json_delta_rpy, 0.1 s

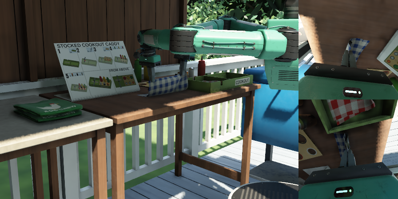R 575 -72 901, 7 15 -99, -89 45 0, 2. L 669 135 891, -7 -15 -99, 90 -44 0, 2. Base. Camera 83 1650 1142, 36 -91 -21, -93 -37 0

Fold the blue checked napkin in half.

{"right": {"position": {"x": -12.4, "y": 6.4, "z": -12.6}, "grip": 0.00}, "left": {"position": {"x": -12.5, "y": 6.4, "z": -12.4}, "grip": 0.01}}
